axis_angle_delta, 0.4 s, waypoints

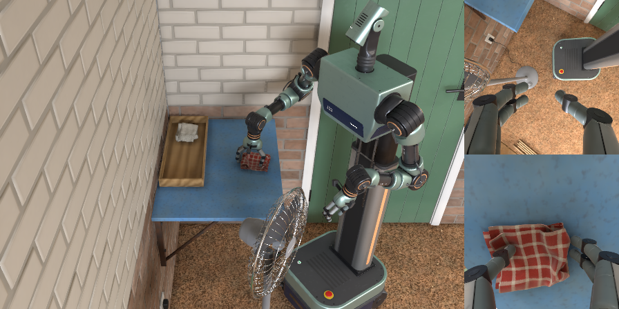R 305 -363 843, 6 -6 -100, 69 -72 9, 86, tips 0 -50 146, 12 53 147, -12 53 146. L 274 180 942, 10 -26 -96, -99 7 -12, 42, tips 0 30 146, 12 -29 146, -12 -29 147. Base. Camera 1309 1116 2322, -41 -66 -63, -85 53 -1

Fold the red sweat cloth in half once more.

right position: 0.4 -0.5 0.0; rotation: 0.56 0.83 0.03 0.4; gripper: 8.8; thumb: 0.0 -0.2 -0.1; index: 0.0 0.0 0.0; middle: 0.0 0.1 0.0
left position: 0.0 0.0 0.0; gripper: 4.2; thumb: 0.0 0.0 -0.1; index: 0.0 0.0 0.0; middle: 0.0 0.0 0.0
base: 0.0 0.0 0.0
